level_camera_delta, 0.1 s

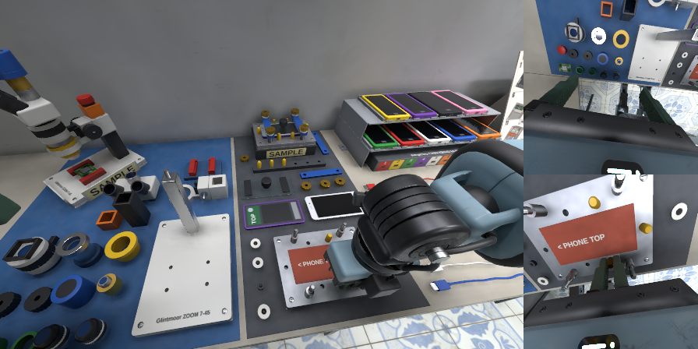R 156 389 116, -1 100 0, 99 1 14, 10. L -305 151 104, -1 100 1, 100 1 3, 110. Base. Camera 415, 0 71 71, 100 0 0

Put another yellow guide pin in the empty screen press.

R500501501501499500515 L500500500 B500500500
